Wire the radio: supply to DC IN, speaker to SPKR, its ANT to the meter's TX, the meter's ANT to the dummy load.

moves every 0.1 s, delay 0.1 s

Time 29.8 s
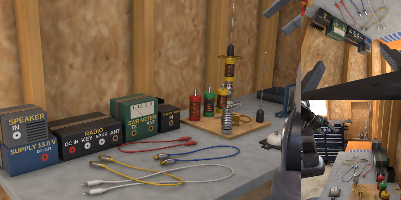C516 R579510458428567515507528404110e576462378

hold
R500503500
R500509500e500509500
R500518500e500518500
R499523500e500522500
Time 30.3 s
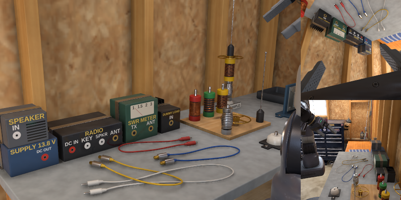C516 R580513458428567515507528404110e576463378

R499524500e500521500
R499522500e500521500
R500517500e500521500
R500510500e500517500
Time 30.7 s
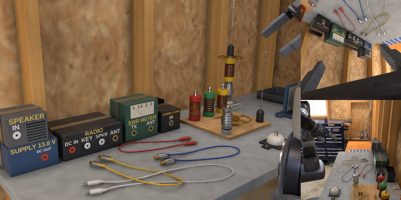C516 R579523458428567515507528404110e576473378

hold
hold
hold
hold
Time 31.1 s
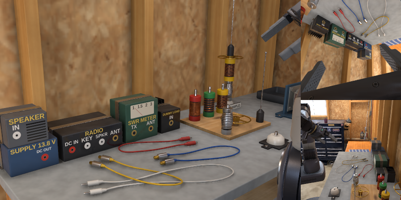C516 R579525458428567515507528404110e576477378

hold
R498506502497500498486
R495513503494500495472
R491524506490499492500
R488534508487498487472
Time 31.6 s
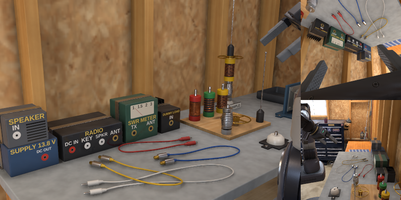C516 R579528459430570512508524403097e577477379

R484544511485498481500
R481551513484498475476
R478554515486496469500
R477553516491494466480
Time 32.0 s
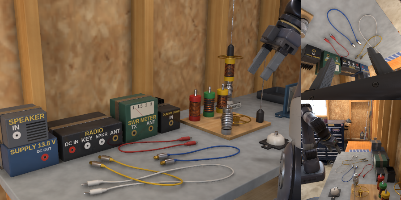C516 R572547463452587492514498401061e577478388

R474548519498493465500
R470541522504491466481
R464534524510488469500
R459528525514486473500
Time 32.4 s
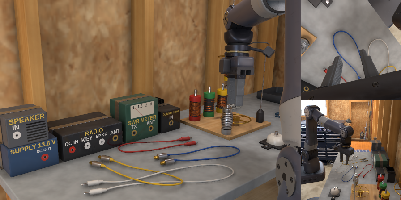C516 R560568472504599484520483403032e569481402

R457526522516486478500
R458525518515487483500
R468522512512489490500
R477519508509492494500
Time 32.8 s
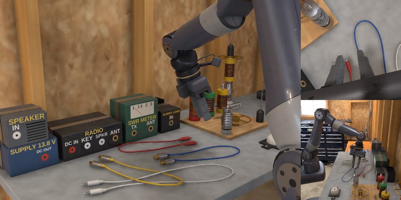C516 R541580481539592509536494407027e554486409

R487516503505496497500
R494512501502498499500
R500506500
hold
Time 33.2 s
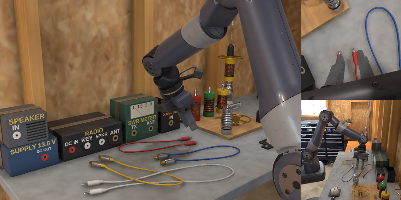C516 R534588483543588520543500410027e548489412

hold
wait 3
R501499499
hold
hold
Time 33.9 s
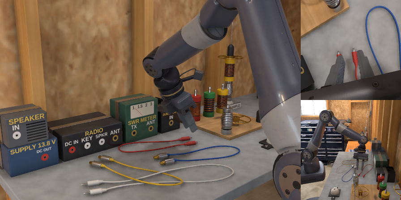C516 R534588483543588520543500410027e548489412

hold
R501504500500502501500
R501510499500504501500
R500517498500505500500
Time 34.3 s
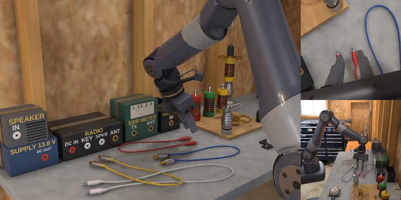C516 R535589483543588519541500409027e548489412

R500521497500506500500
R500521498500505500500
R500518500
R500512500
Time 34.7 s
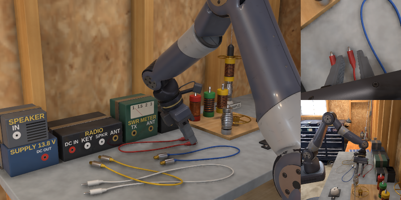C516 R534598482544588516535500406027e545492417

R500506499
hold
hold
R500502500500500501473
hold
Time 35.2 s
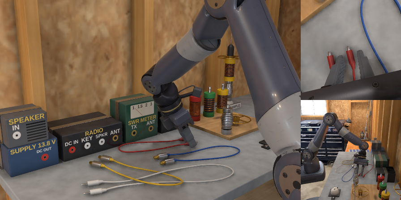C516 R534600482544588516535500406027e544494418

R500502500
hold
hold
hold
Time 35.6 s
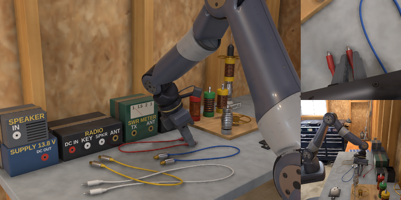C516 R534600482544588516534500406011e544493418

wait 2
R500498501
R499493500
R497484498500499500500
R494477496500497500500
R487473494500492500500
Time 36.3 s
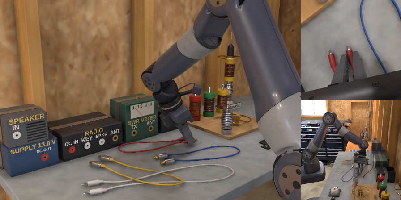C516 R534597482544588516535500406011e545492416

R480472491500486500500
R472474488500480500500
R466477486500475500500
R464482485500473500500
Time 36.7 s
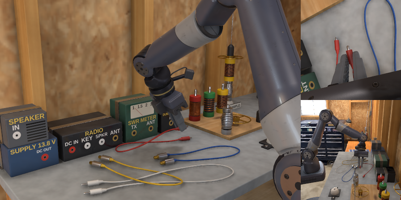C516 R525585478539588525553500415011e547487407

R462486484500471500500
R461492484500471500500
R461496484500472500500
R461498483500471500500
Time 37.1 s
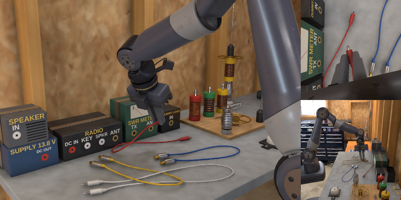C516 R508579472526588539584500445011e547484399

R461499483500471501500
R460499483499471501500
R461499483499472500500
R461499482500472500500
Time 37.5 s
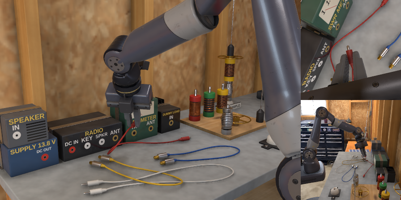C516 R490579464506589546599500487011e546483394

R461498482500471501500
R461497481500471501500
R462495481500472500500
R465495483500474500500
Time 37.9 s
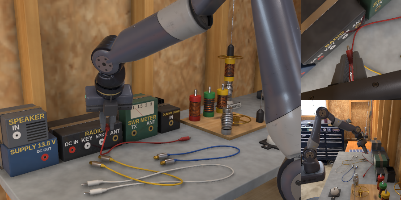C516 R473578456486588544595500530011e544483392

R471495486500478500500
R479496489500484500500
R488498493500490501500
R495499497
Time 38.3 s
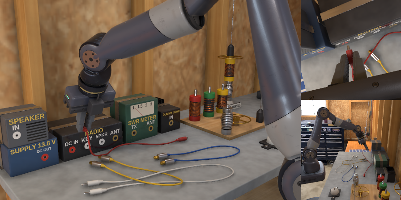C516 R459576450473589538581500559011e542484391

hold
hold
hold
hold
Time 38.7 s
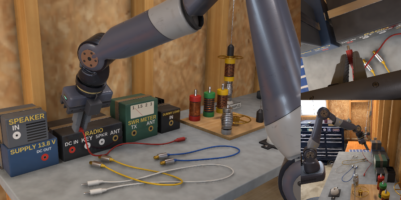C516 R458576449470588537578500562011e542484391

R501503500
R500507500
R500514501500499499500
R500520501
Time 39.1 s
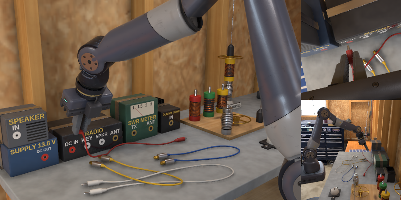C516 R458578449471588537578500562011e541485392

R499523501
R499523501
R499522501
R498519502
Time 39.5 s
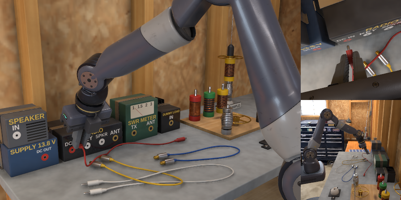C516 R457589449471589536578500563011e536487394

R498514503
R497508505500499500500
R496503506
R495500506
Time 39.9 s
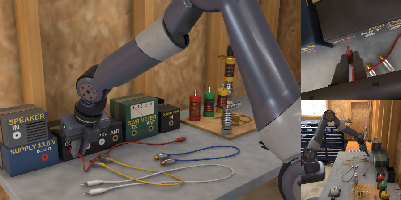C516 R456594451471589536577500563011e532490397

R495499506
R495499507
R494499508
R493499509500500501500
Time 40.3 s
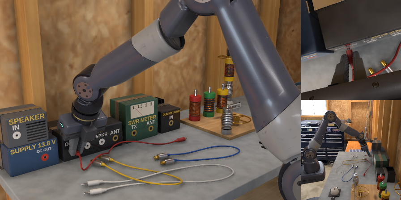C516 R454594453472589535577499563011e530491398

R493499509
R494499508
hold
hold
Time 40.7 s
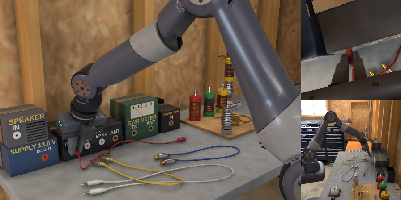C516 R453594454472590534578500563011e529492399

R496499505
R498499503
R500499501
R502499499
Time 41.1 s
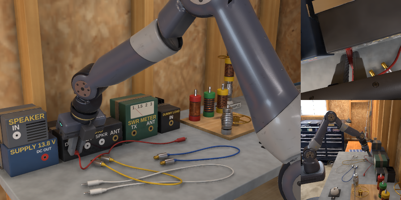C516 R453594454472589535578500563011e530492399

R502499499
R502499499
hold
hold
R502499499500500500516
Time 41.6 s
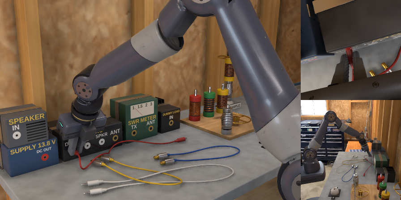C516 R453594454471589536577500563011e530492399

hold
hold
hold
R501498499
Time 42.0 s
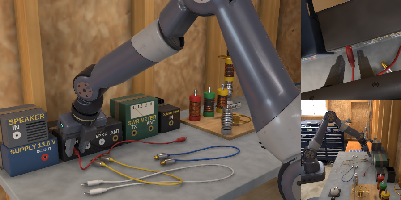C516 R453594454471589536577500563027e530491399

R502495498
R505490496
R507484494
R513479495500504500500
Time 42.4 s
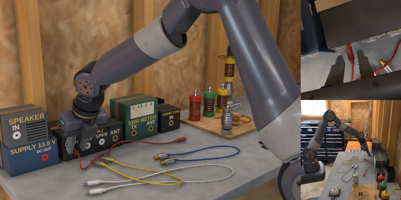C516 R455591453471589536577500563027e532490398

R520478499500509500500
R529481507500515500500
R539487518500523500500
R546492526500529500500
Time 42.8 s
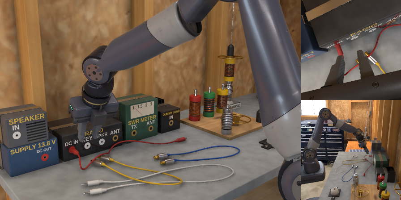C516 R465583454477589540587500549027e539486394

R550497530500532500500
R551498531501534500500
R552499531501534499500
R552500531501534499500
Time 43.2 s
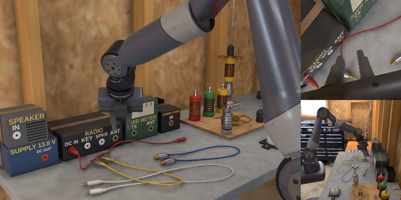C516 R486581467499588547600500501027e544484395

R551502530500534500500
R551504530500534500500
R552508529501534499500
R547511526501531499500
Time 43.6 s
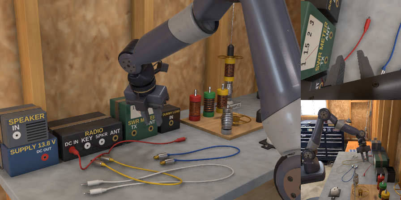C516 R509583480523588541587500451027e546486402

R542513523500528499500
R532511518500522500500
R520508511501514500500
R511504506501507499500
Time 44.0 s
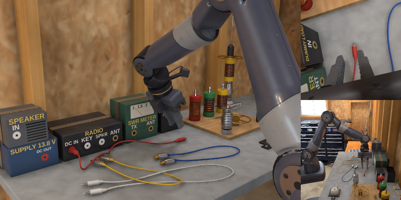C516 R525588490537588529563500422027e545490413

hold
R501500500500500500500
hold
hold
R501503499500502500500
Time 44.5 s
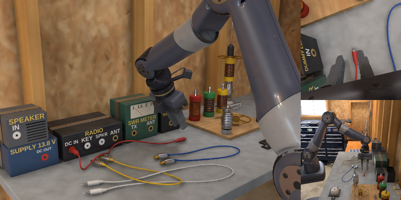C516 R527589491539588528560499420027e545491415

R501508498500504500500
R501515497500506501500
R501520497500506501500
R501520498
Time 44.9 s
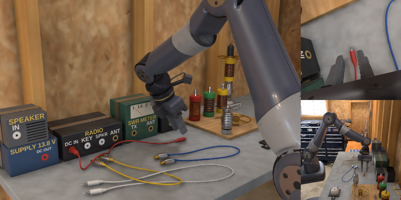C516 R527594490540588526554500416027e544493416

R501516500500501500500
R501510500
R501505500
hold
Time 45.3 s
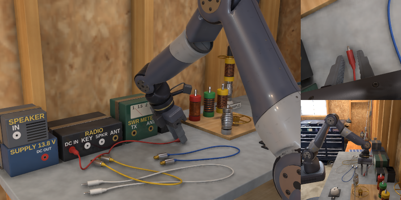C516 R527600490541588525552500415027e542496420

R500500499
R500500499500500500473
hold
hold
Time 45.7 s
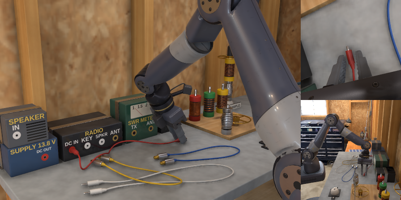C516 R527600489541588525552499415017e542496420

hold
hold
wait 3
R501497500
R501492500
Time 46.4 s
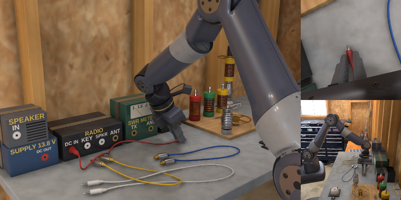C516 R527600489541588525552500415011e542496420

R500485498501499500500
R498480495500497500500
R494474488500493500500
R490470481500489500500
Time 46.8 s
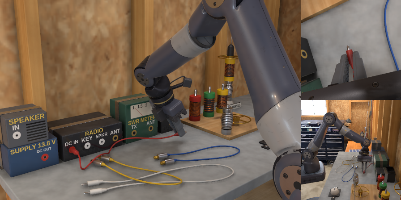C516 R527593488540588526555500417011e543493417

R486469473500483500500
R481471466500479500500
R477475461500476500500
R473479459500474500500
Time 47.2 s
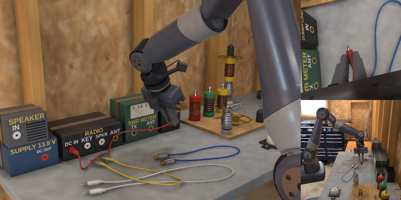C516 R519580475531588537576500435011e549485402

R469483457500473500500
R466487457499473500500
R462491458499473500500
R459495459500473500500
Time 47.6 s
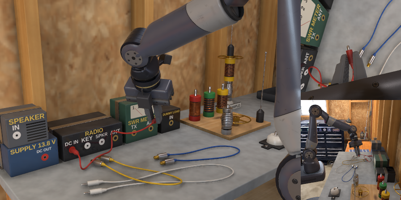C516 R505573457514588546596500471011e556479387

R455498461500473500500
R454500465499473500500
R450501469499473501500
R448503474499474501500
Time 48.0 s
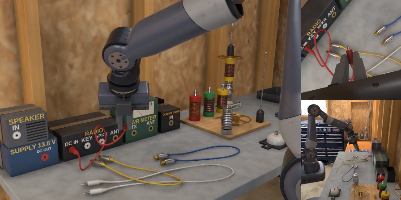C516 R485572440494587548599500512011e557479382

R447505481500475500500
R446506488500477500500
R448507497500481501500
R451508504500483501500
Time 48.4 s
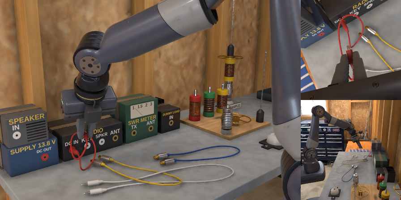C516 R461575432478588543588500547011e547481383

R460508508500487500500
R469507510500492500500
R479504509500495501500
R487502506500496501500
